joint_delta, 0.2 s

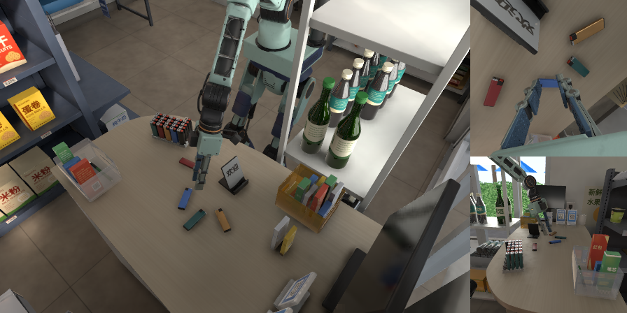R joints -17 49 3 79 -17 32 -112, 696 197 71, 38 1 -93, 55 80 23, 34. Torso joints 382. Base. Camera 1054 640 866, -49 -40 -77, -64 77 0

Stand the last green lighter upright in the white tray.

R490568534396426536359500 B500500500
